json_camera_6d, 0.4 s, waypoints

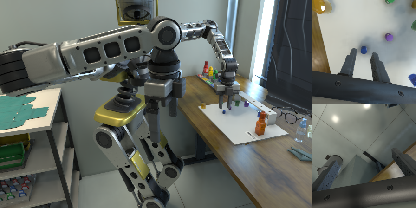R 22 46 546, 3 90 44, 38 -42 82, 110. L 343 10 1137, 4 90 44, 100 -6 3, 30. Base. Camera 569, -3 -90 -44
{"right": {"position": [0.022, 0.046, 0.546], "rotation": [-0.923, -0.139, 0.358, 0.383, -0.417, 0.824], "gripper": 0.110}, "left": {"position": [0.343, 0.010, 1.137], "rotation": [-0.049, -0.435, 0.899, 0.998, -0.056, 0.028], "gripper": 0.030}, "base": [0.000, 0.000, 0.000]}

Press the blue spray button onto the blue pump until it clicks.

{"right": {"position": [0.022, 0.046, 0.546], "rotation": [-0.923, -0.139, 0.358, 0.383, -0.417, 0.824], "gripper": 0.110}, "left": {"position": [0.344, 0.038, 1.151], "rotation": [-0.050, -0.435, 0.899, 0.998, -0.055, 0.029], "gripper": 0.030}, "base": [0.000, 0.000, 0.000]}
